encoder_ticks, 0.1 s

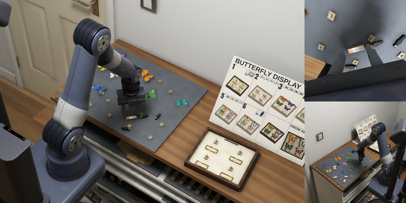R joints 5 33 109 0 38 -50, 420 -30 48, 1 0 -100, 71 -71 0, 51. Torso joints 527. Base. Camera -619 -777 1443, 59 37 -72, 55 -83 3
2104,2424,3284,2053,2478,1475,51,527,0,0,2048

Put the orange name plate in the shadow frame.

2110,2421,3290,2051,2476,1469,51,527,0,0,2048
